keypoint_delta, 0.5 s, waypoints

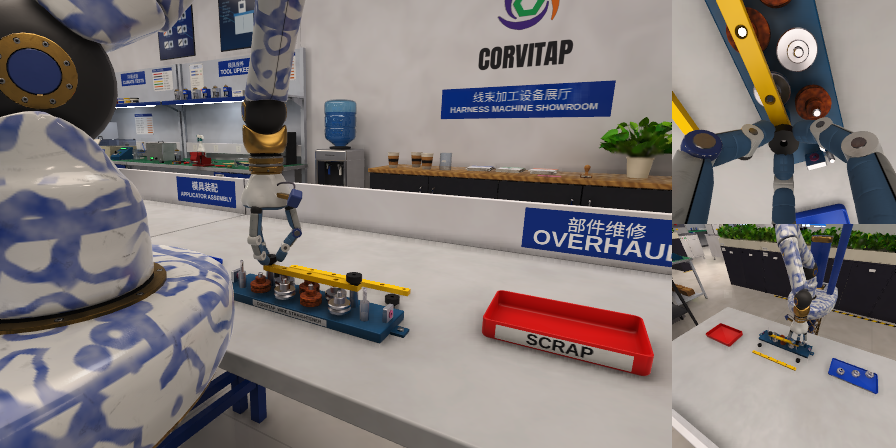R -120 216 695, 0 100 0, -99 0 -15, 19, tips 0 -17 146, 15 8 146, -16 9 146. Base. Camera 1111, 0 22 98, 100 0 0

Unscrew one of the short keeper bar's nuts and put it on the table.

R499500501467501516533500480t500515492i480489488m519489489 B500500500
